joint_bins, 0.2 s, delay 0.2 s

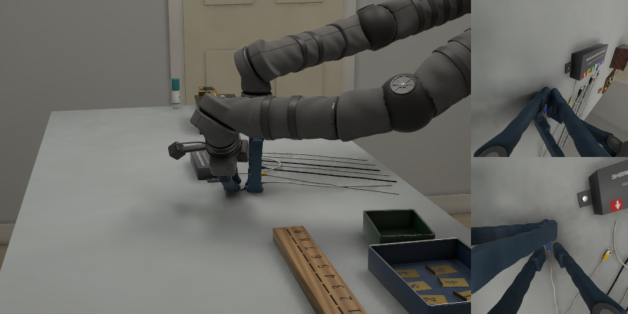R joints 71 -20 -76 30 93 -99 70, 606 139 814, 3 0 -100, 15 -99 0, 16. L joints 54 25 -48 50 123 -94 35, 652 142 816, -1 -71 -70, -1 -70 71, 0. Camera 464 1691 1284, 11 -96 -26, -99 -11 -1

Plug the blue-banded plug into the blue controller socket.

128 128 128 128 128 128 128 0 128 128 128 128 128 128 128 1
